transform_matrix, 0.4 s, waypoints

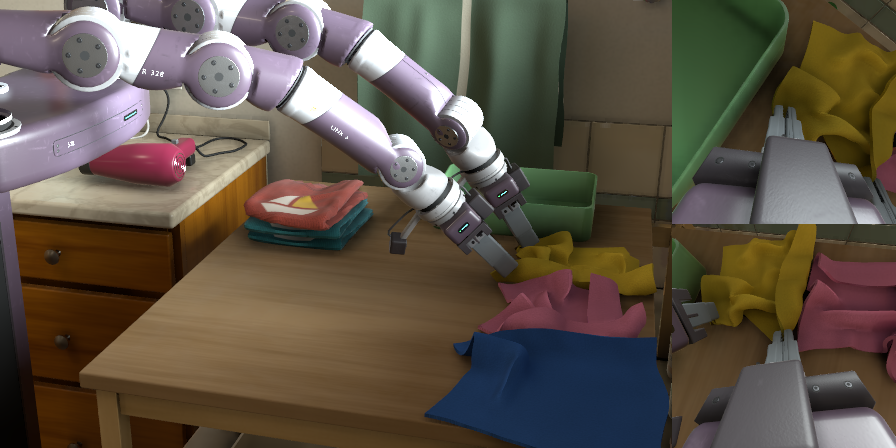R 713 100 843, 64 28 -72, 41 -91 0, 3. L 730 244 831, 49 21 -85, 40 -91 1, 5. Base. Camera 850 -1221 1383, -26 90 -34, 96 28 -1
right matrix: 0.654 0.407 0.638 0.713 0.291 -0.913 0.285 0.100 0.698 -0.001 -0.716 0.843; gripper: 0.003
left matrix: 0.774 0.404 0.488 0.730 0.345 -0.915 0.211 0.244 0.531 0.005 -0.847 0.831; gripper: 0.005
base: 0.000 0.000 0.000

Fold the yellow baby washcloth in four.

right matrix: 0.680 0.405 0.612 0.703 0.258 -0.913 0.317 0.098 0.687 -0.058 -0.725 0.867
left matrix: 0.794 0.347 0.499 0.718 0.298 -0.938 0.179 0.247 0.530 0.006 -0.848 0.856; gripper: 0.007
